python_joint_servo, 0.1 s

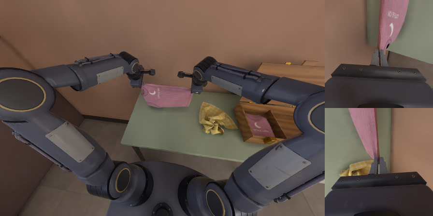R joints -15 24 14 92 -46 53 -44, 550 -92 227, 50 0 -87, 87 0 50, 5. L joints 0 15 13 96 -38 47 -63, 548 213 227, 50 0 -86, -86 0 -50, 3. Torso joints 424. Base. Camera 47 12 651, 61 9 -79, 15 -99 0
right.servo_j([-0.259, 0.420, 0.248, 1.606, -0.801, 0.921, -0.767])
right.gripper.move(0.005)
left.servo_j([0.008, 0.269, 0.229, 1.670, -0.656, 0.824, -1.101])
left.gripper.move(0.003)
torso.move(0.424)
base.move(0.000, 0.000, 0.000)

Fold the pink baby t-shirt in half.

right.servo_j([-0.270, 0.389, 0.231, 1.724, -0.837, 0.858, -0.692])
right.gripper.move(0.007)
left.servo_j([0.012, 0.228, 0.215, 1.790, -0.684, 0.751, -1.054])
left.gripper.move(0.000)
